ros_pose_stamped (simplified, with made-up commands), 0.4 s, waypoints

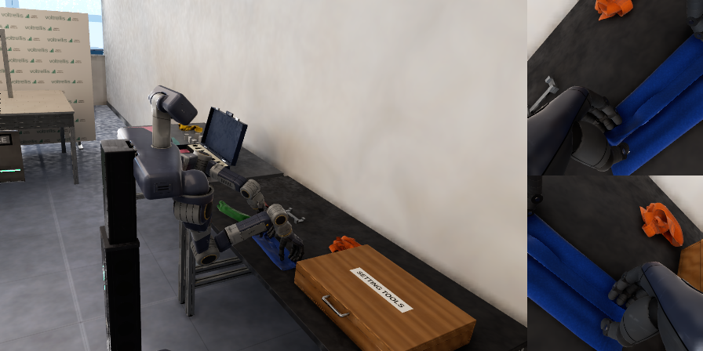R 526 -93 877, -13 1 -99, 98 13 -13, 28, tips 15 25 124, 21 68 125, 4 69 125, -13 69 122, -27 71 109. L 526 104 877, -14 0 -99, -98 14 14, 27, tips 15 -26 124, 21 -68 126, 4 -68 126, -12 -69 122, -28 -70 109. Base. Camera -288 -1385 1799, 43 83 -35, 90 -43 8
right_pose: {position: {x: 0.5262, y: -0.0927, z: 0.8768}, orientation: {x: -0.657, y: -0.751, z: 0.040, w: 0.051}}
right_gripper: {position: 0.0282}
right_thumb: {thumb_x: 0.0149, thumb_y: 0.0252, thumb_z: 0.1242}
right_index: {index_x: 0.0210, index_y: 0.0684, index_z: 0.1252}
right_middle: {middle_x: 0.0038, middle_y: 0.0685, middle_z: 0.1250}
right_ring: {ring_x: -0.0129, ring_y: 0.0687, ring_z: 0.1217}
right_little: {little_x: -0.0273, little_y: 0.0706, little_z: 0.1095}
left_pose: {position: {x: 0.5260, y: 0.1038, z: 0.8766}, orientation: {x: 0.653, y: -0.754, z: -0.045, w: 0.053}}
left_gripper: {position: 0.0274}
left_thumb: {thumb_x: 0.0146, thumb_y: -0.0258, thumb_z: 0.1242}
left_index: {index_x: 0.0212, index_y: -0.0680, index_z: 0.1255}
left_middle: {middle_x: 0.0038, middle_y: -0.0684, middle_z: 0.1256}
left_ring: {ring_x: -0.0121, ring_y: -0.0688, ring_z: 0.1218}
left_little: {little_x: -0.0279, little_y: -0.0703, little_z: 0.1094}
base: {forward: 0.0000, left: 0.0000, turn_left: 0.000}

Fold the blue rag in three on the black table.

right_pose: {position: {x: 0.4636, y: -0.0927, z: 0.8812}, orientation: {x: -0.656, y: -0.752, z: 0.040, w: 0.051}}
right_gripper: {position: 0.0284}
right_thumb: {thumb_x: 0.0150, thumb_y: 0.0250, thumb_z: 0.1242}
right_index: {index_x: 0.0210, index_y: 0.0688, index_z: 0.1252}
right_little: {little_x: -0.0273, little_y: 0.0707, little_z: 0.1095}
left_pose: {position: {x: 0.4627, y: 0.1039, z: 0.8821}, orientation: {x: 0.653, y: -0.754, z: -0.045, w: 0.053}}
left_gripper: {position: 0.0273}
left_thumb: {thumb_x: 0.0147, thumb_y: -0.0257, thumb_z: 0.1242}
left_index: {index_x: 0.0212, index_y: -0.0678, index_z: 0.1255}
left_little: {little_x: -0.0278, little_y: -0.0705, little_z: 0.1094}
base: {forward: 0.0000, left: 0.0002, turn_left: 0.000}
